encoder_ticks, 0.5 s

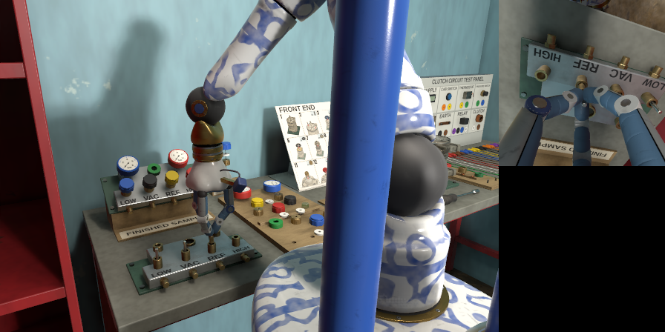R joints 8 26 47 126 -30 40 -28, 365 194 72, 0 0 -100, 5 100 0, 0, tips 0 -5 146, 7 5 146, -8 5 146. Torso joints 513. Base. Camera -306 328 407, 91 -30 -29, -31 -95 -1
2139,2344,2581,3476,1711,2504,1731,0,0,-5,146,7,5,146,-8,5,146,513,0,0,2048

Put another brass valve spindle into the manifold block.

2128,2355,2567,3480,1696,2490,1743,0,0,6,140,-10,-3,135,7,-2,136,513,0,0,2048
